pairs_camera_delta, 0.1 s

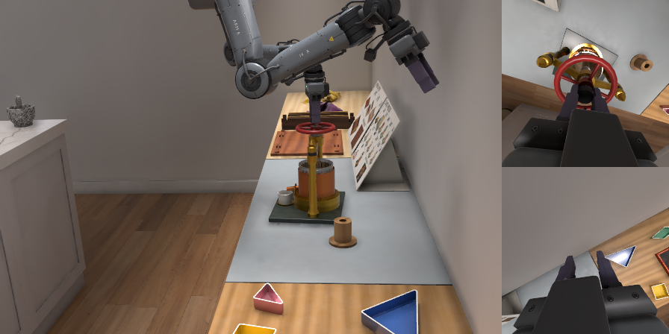R 412 -192 1323, 54 84 3, -43 30 -85, 43. L 212 -161 1889, 6 95 30, 4 30 -95, 28. Base. Camera 758, -5 -95 -30

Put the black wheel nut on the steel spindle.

R: position x=+0 y=+0 z=+0 | L: position x=+0 y=+4 z=+1 grip=-28 | base forward=+0 left=+0 turn_left=+0.0
